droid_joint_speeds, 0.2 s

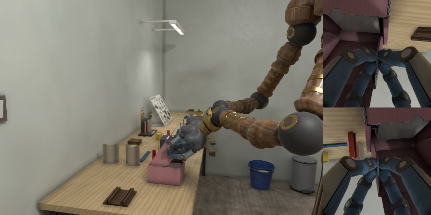R joints 66 39 -117 115 -6 -62 21, 663 -80 150, 74 16 -65, 40 67 62, 5, tips 0 -12 179, 12 1 180, 1 13 180, -13 0 178. L joints 59 43 -117 114 -6 -65 30, 662 63 150, 74 -14 -65, -41 67 -62, 6, tips 0 14 178, 12 0 179, 0 -12 179, -13 0 178. Torso joints 524. Base. Camera 475 1147 514, 21 -97 -14, -98 -21 0

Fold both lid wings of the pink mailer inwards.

[0.04, -0.03, -0.05, -0.02, -0.11, 0.04, 0.06, 1.00, 0.000, 0.000, 0.000, 0.000, 0.000, 0.000, 0.000, 0.000, 0.000, 0.000, 0.000, 0.000, 0.01, -0.02, -0.04, -0.01, -0.11, 0.00, 0.03, 1.00, 0.000, 0.000, 0.000, 0.000, 0.000, 0.000, 0.000, 0.000, 0.000, 0.000, 0.000, 0.000, 0.001, 0.000, 0.000, 0.00]
